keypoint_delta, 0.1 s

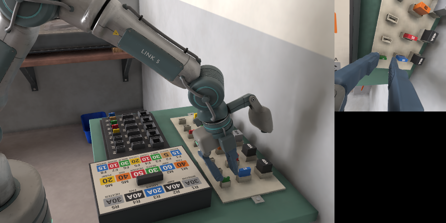R 163 476 600, 32 94 10, 90 -34 27, 28. Base. Camera 1336, 0 46 89, 100 0 0

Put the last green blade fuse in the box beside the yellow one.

R499505501501500499501501498
